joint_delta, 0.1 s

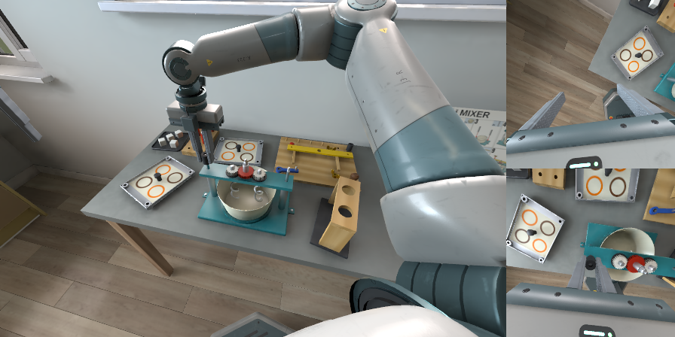R joints 114 22 -107 100 -70 79 -73, 582 -58 197, 1 0 -100, -56 -83 0, 22. L joints 118 44 -105 72 -72 101 -152, 679 388 312, 0 0 -100, 0 -100 0, 128. Torso joints 638. Base. Head -22 44. Camera 133 -30 567, 66 -27 -70, -37 -93 0

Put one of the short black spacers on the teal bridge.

R480500492506482484507490 B500500500 E501500
